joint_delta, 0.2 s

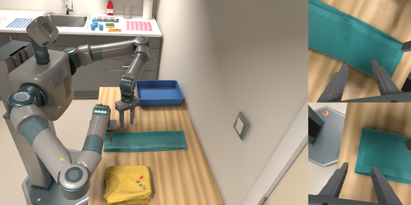R joints 78 40 -82 140 -94 82 -8, 379 -92 862, -7 25 -97, 96 28 0, 55. L joints 103 24 -105 123 92 -71 56, 472 30 886, 3 -9 -100, -66 -75 5, 55. Torso joints 630. Base. Camera 704 -914 1798, -7 79 -61, 98 16 8

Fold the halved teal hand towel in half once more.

R499500499500498500500500 L497503501538483510468500 T501
